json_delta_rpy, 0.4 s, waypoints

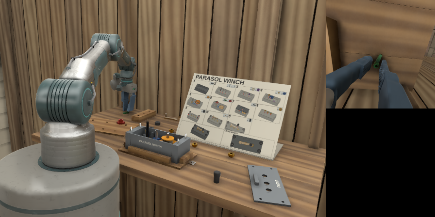R 626 474 25, 1 4 -100, -4 100 4, 22. Base. Camera -350 -740 465, 70 67 -27, 70 -72 4

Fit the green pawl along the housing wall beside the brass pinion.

{"arm": {"position": {"x": 0.4, "y": -0.6, "z": -14.0}, "rotation": {"roll": -0.1, "pitch": 0.6, "yaw": 0.0}, "grip": 0.12}, "base": {"forward": 0.1, "left": 0.0, "turn_left": 0.0}}
